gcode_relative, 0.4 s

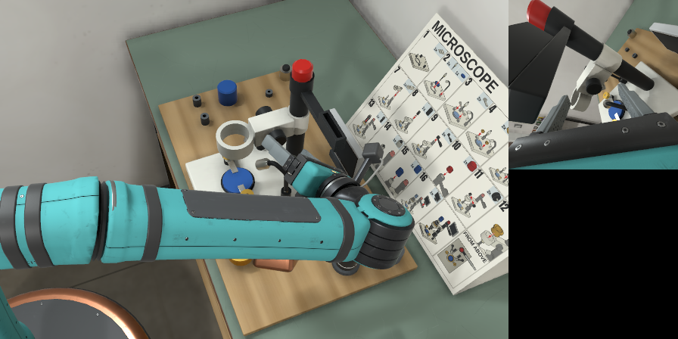R 614 217 186, -38 89 -26, 71 10 -69, 83. Camera 488 -284 864, 8 57 -82, 99 -14 -1

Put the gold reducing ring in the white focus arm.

G91 G1 X-16.6 Y-36.9 Z8.8 A-15.3 B-6.0 C0.4 S83.4
